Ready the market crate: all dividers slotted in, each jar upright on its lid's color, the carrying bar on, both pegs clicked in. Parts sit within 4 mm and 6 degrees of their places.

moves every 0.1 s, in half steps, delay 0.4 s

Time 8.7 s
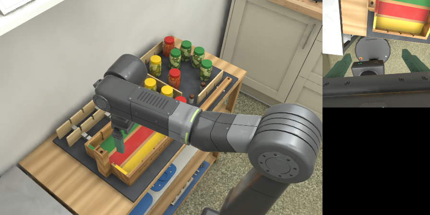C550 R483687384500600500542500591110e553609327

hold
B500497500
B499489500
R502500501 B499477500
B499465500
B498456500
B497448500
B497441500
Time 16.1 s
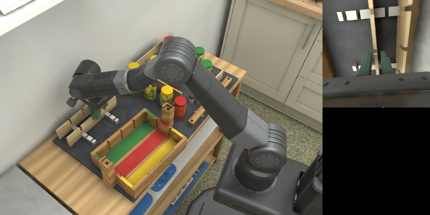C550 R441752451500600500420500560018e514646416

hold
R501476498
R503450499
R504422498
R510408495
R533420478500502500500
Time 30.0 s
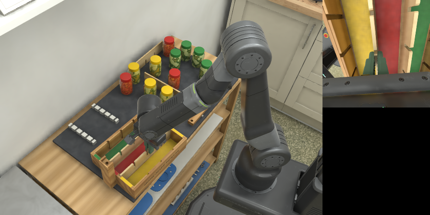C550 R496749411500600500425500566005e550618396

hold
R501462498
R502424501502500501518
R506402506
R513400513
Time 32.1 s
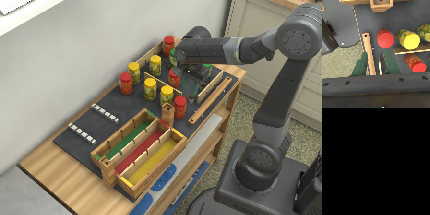C550 R534721462500600499423500563036e583610403

R566512588
R566514588501498498500
R567520586
R563528581
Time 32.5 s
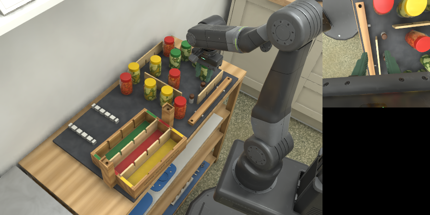C550 R548723481499600500422500562036e581611411

R547538562
R530542539503498499500
R515528518
hold
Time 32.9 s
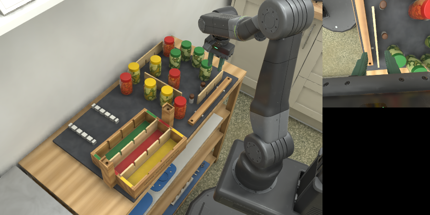C550 R563727501499600499421500561036e579615428

R501500498
hold
hold
hold
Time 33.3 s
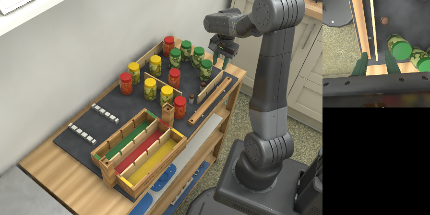C550 R568733507500600500420500561036e578617434

hold
R498500496
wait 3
R501530498500500500482
R502562501
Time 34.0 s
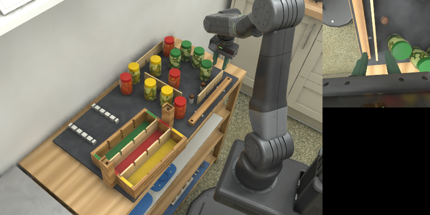C550 R567733507500600500420500561036e578617434

R503570502
R503562499
R501550498
R501538498
R501520498
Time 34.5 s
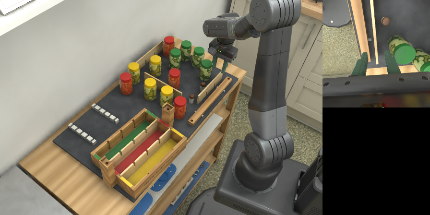C550 R567740507500600500420500561036e576619439

hold
hold
R499498497500500500482
R499498497
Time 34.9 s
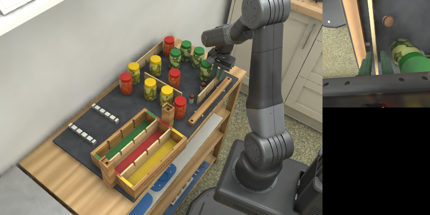C550 R568751507500600500421500561018e574623446

hold
hold
hold
hold
hold
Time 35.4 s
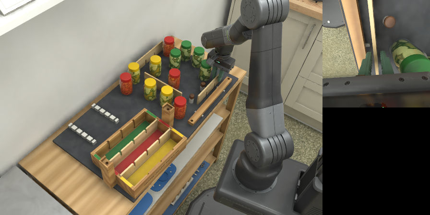C550 R568752507500600500421500561018e573623447

hold
R501474498
R501448498
R500418496500502500500
R495400492500504500500
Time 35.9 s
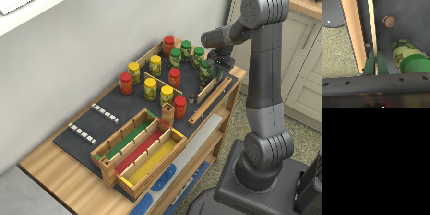C550 R568752507500600500420500561005e573623447

R485394479500510500500
R476404462500518500500
R465424443500528500500
R454448429498536499500
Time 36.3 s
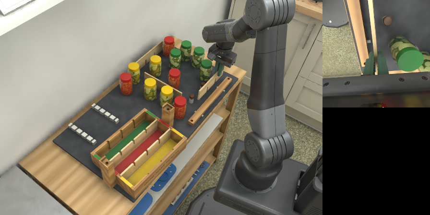C550 R568742507500600500421500561005e576620440

R449468426497538501500
R449482426499538502500
R450490425499538502500
R448494424499538502500
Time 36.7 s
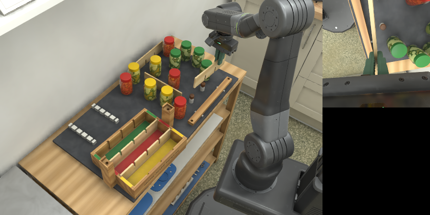C550 R562720498500600501432499574005e581612419

R448494424499538502500
R450494425500538500500
R450492425497538501500
R450492425497538501500
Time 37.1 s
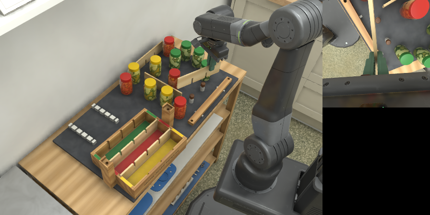C550 R552717484500600501453500588005e583610410

R449494426499540502500
R447494425499540502500
R447492425499538502500
R447494425499538502500
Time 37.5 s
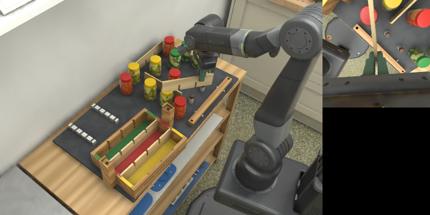C550 R541715468500600500480500598005e586609402

R449494426499538502500
R449494426499538502500
R450494425497538501500
R448498424497538501500
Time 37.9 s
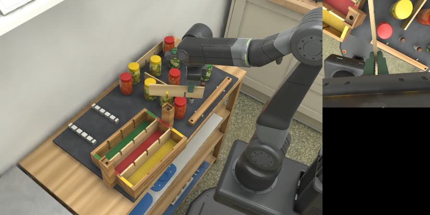C550 R530714452500600501509499600005e590609398

R447510425499538502500
R448528428499538502500
R457558440499532502500
R467582454499524502500
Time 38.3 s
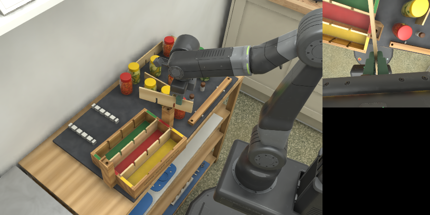C550 R520712436500600501537499593005e591609397

R481584474497514501500
R492570490
R498540499
R500512500502500501500
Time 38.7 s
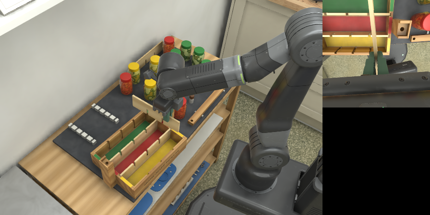C550 R510719421500600501560499580005e583610398

hold
hold
hold
hold
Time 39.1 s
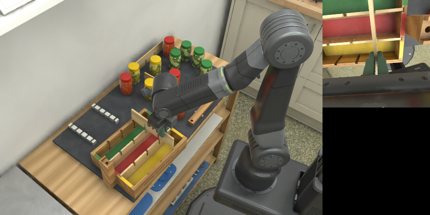C550 R507733417500600500565500576005e572611398

hold
hold
R502500501
hold
R502500501
R502500501
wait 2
R502504501
R502508501
R503510499
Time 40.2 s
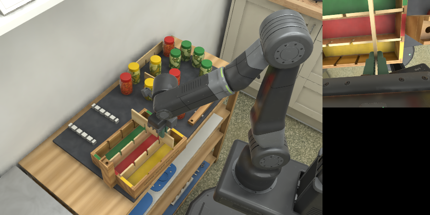C550 R507733417500600500565500576005e572611398

R501508498
R500508500
R500508500
hold
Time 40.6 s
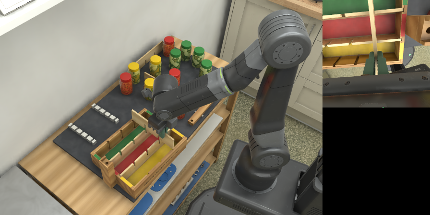C550 R507735418500600500565500576005e571611398

hold
hold
R502518501
R502538501
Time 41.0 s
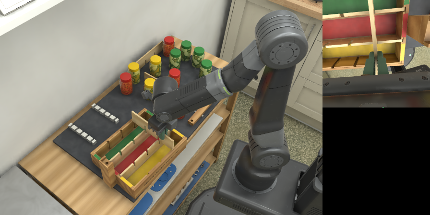C550 R507737417500600500565500576005e569612398

R500548500
R500546500
R502536501
R502524501
R502514501
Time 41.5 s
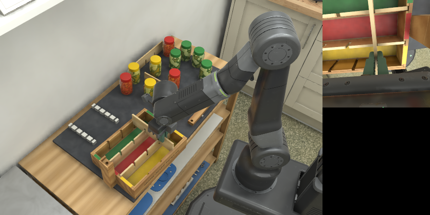C550 R507743417500600500565500576005e563613398

R500506500500500500513
hold
hold
hold
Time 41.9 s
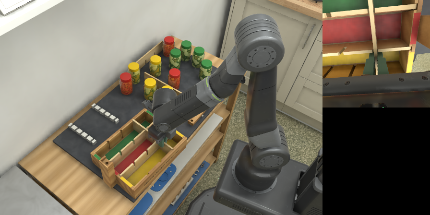C550 R507749418500600500565500576005e557615399

hold
hold
hold
hold
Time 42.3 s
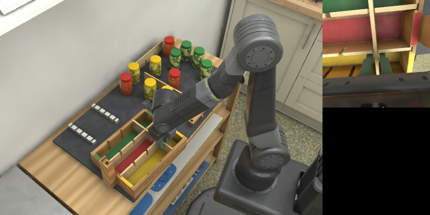C550 R507750418500600500565500576018e557615399

R503462499
R502422501500500500518
R502398504
R503396511
R507404535
R512418561500498500500
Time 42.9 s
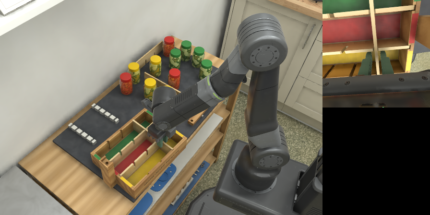C550 R507744417500600500565500576018e560614398

R513448586
R514476603501498498500
R514498610501496498500
R516510611
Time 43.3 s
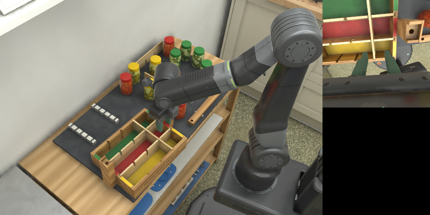C550 R508721425500600500565500576036e580610398

R516516611
R516518611501498498500
R516520611500496500500
R516522611
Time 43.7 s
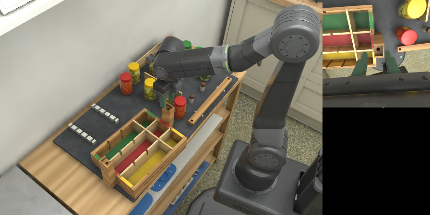C550 R511718444500600500563500577036e578610402

R517528609503498499500
R517536602503498499500
R512544576
R507546549
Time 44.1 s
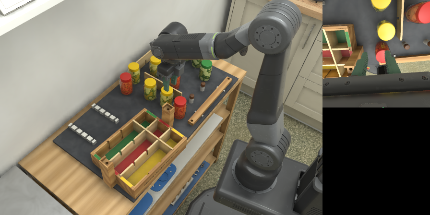C550 R514722468500600499562501579036e569613411

R504532524503498499500
hold
hold
hold
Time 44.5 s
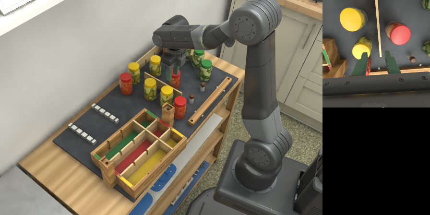C550 R517730487500600499561501579036e562617424

hold
hold
hold
R502498497
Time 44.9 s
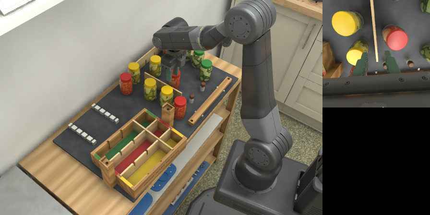C550 R517733489500600500560500580036e559619427

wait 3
R503526495500500500477
R507556493
R506570494
R504564498
R501556498
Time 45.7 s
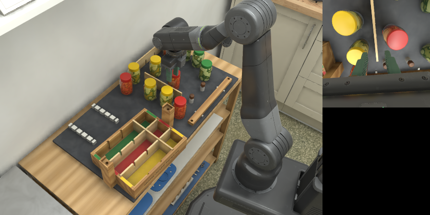C550 R517733489500600500560500580036e559619427

R501540498
R501520498
R502506497
hold
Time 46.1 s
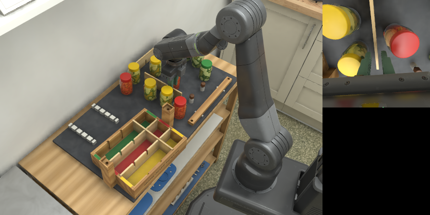C550 R518746488500600500560500580013e554623432

hold
R500498500500500500487
hold
R501498498
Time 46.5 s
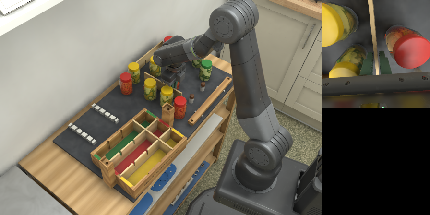C550 R518752488500600500560500580013e551625435

hold
hold
hold
R501474498
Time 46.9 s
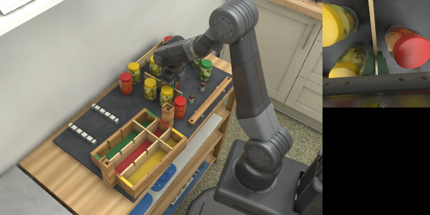C550 R518752488500600500560500580005e551625435

R501448498
R501418498
R502400497
R500390493
R497392486
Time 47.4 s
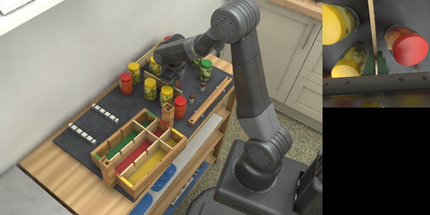C550 R518747488500600500560500580005e554623432

R492400464
R487414440500502500500
R482438416
R477464401497502501500
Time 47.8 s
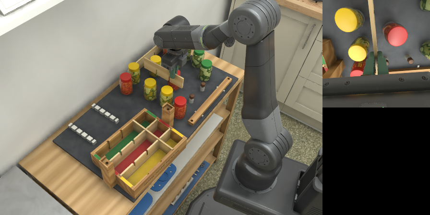C550 R518727487500600500560500580005e561618425

R472484393497502501500
R472494393500504500500
R471500391
R472502389499502502500
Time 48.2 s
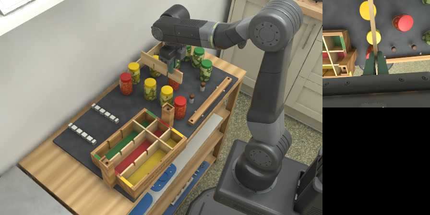C550 R514711473500600501561499579005e570613413

R473502392497502501500
R473502392497502501500
R471506391499502502500
R472510393499502502500
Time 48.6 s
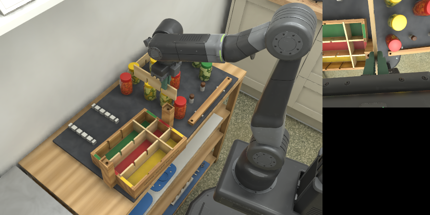C550 R508710450500600501563499578005e576611404

R473524396497502501500
R474540402497502501500
R478566421
R485584441500502500500
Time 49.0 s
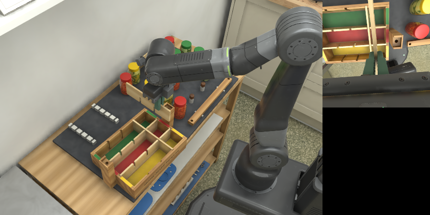C550 R502710426500600501564499577005e580610399

R490584466
R497570486
R501540498
hold
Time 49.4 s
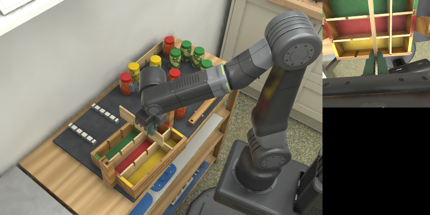C550 R497721408500600500565499576005e575611396

hold
hold
R502500501
hold
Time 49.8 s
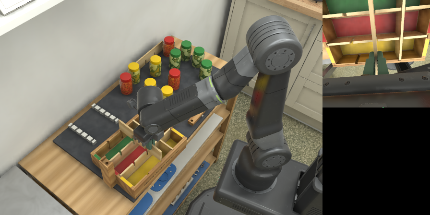C550 R496733404500600500565499576005e565613394

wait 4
R501500503
hold
hold
hold
R502502501
R502508501
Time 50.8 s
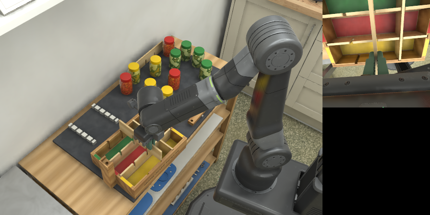C550 R497733405500600500565499576005e565613394

R502510501
R500508500
R500508500
R502508501
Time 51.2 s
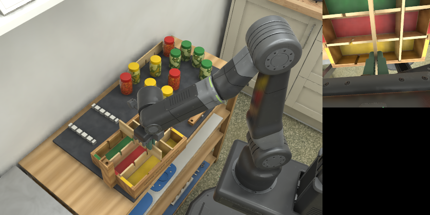C550 R497734405500600500565499576005e564613394

R502504501
hold
hold
R502518501
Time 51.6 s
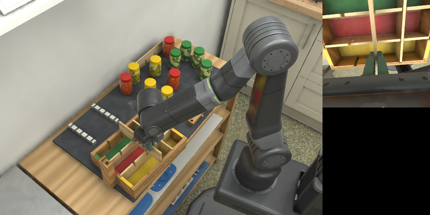C550 R496736405500600500565499576005e563613394

R502538501
R500548500
R502546501
R502536501
R502524501
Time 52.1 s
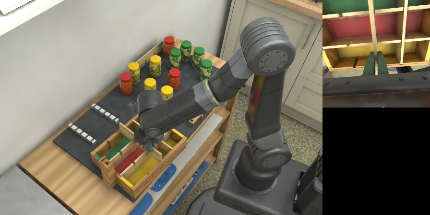C550 R496739405500600500565500576005e561614394

R503512499
R503504499500500500513
hold
R500500500
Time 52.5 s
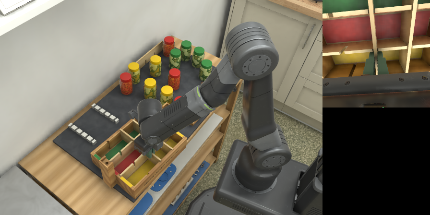C550 R496748405500600500565499576005e553617393

hold
hold
hold
hold
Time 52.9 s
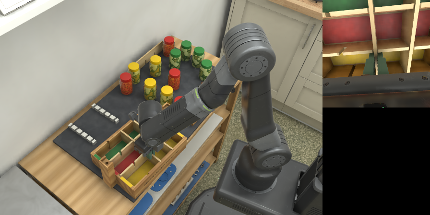C550 R497749405500600500565499576010e551617393

hold
R502462501
R501424506500502500518
R503404518499506502500
R500406538499512502500
R497424566499522502500
R495448588496530502500
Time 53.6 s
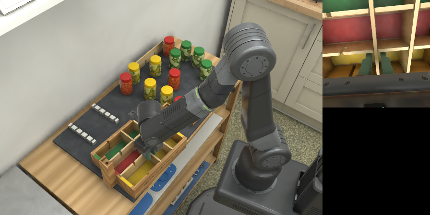C550 R496747405501600500565499576018e554616393

R493474603495534504500
R494492609497534505500
R493502611500536504500
R493508611500536504500
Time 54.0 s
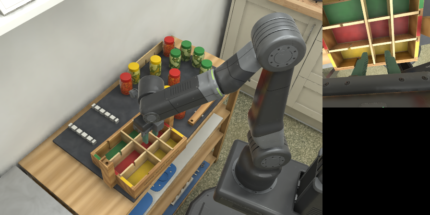C550 R496727413499600500572501569036e568612397

R493510611500536504500
R493510611500538504500
R493510611500538504500
R493510611500536507500
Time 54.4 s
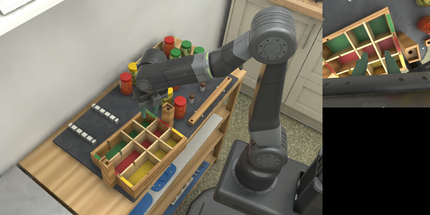C550 R494724439495600497589506545036e564613406

R493510611500536507500
R493508611501536506500
R493508611501536506500
R493510611501536506500
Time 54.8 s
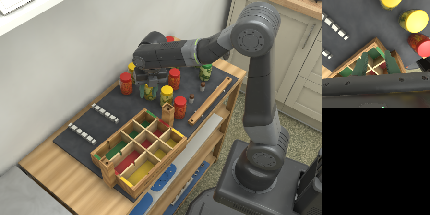C550 R492726460491600497597509522036e558616414

R494510612503538507500
R496508610504538505500
R494506609504536505500
R493508611503536507500
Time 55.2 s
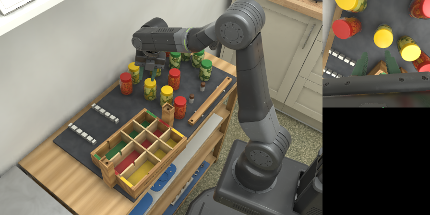C550 R491728484486599500599514495036e552621426

R494508612503536507500
R495508607504536505500
R495506591504530505500
R496504568504522505500
